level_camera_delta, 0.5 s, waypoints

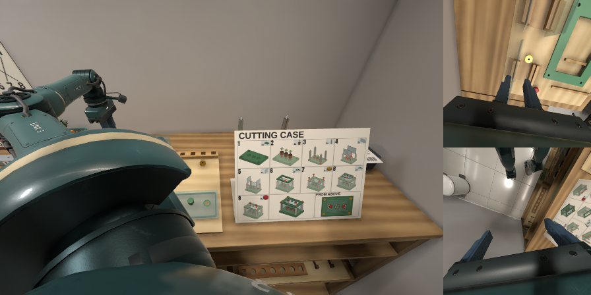R 315 156 -4, 0 100 0, -61 0 80, 110. L -449 379 579, 0 100 0, 5 0 -100, 26. Base. Head 53 38. Camera 540, 0 62 78, 100 0 0

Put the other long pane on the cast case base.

L497545503 B500500500
